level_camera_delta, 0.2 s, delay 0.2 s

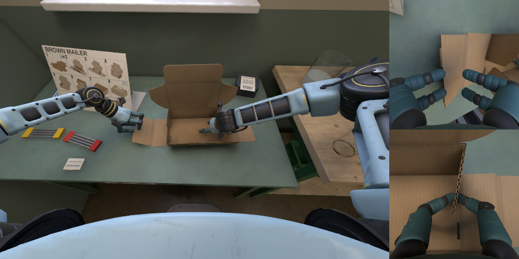R 105 560 375, 0 87 48, 100 -2 4, 0, tips 20 -4 130, 19 8 130, -19 72 128, -19 -76 124. L -253 535 352, 45 89 2, 89 -45 4, 24, tips 19 20 109, 19 -21 109, -19 -20 109, -19 20 109. Base. Head 0 57. Camera 579, 0 84 54, 100 0 0

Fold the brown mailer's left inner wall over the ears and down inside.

R500506501499500501500t499524485i500462469m500491503r500500500 L518486500500501500496t500500500i500504499m500502500r500500499 B500500500 E500500
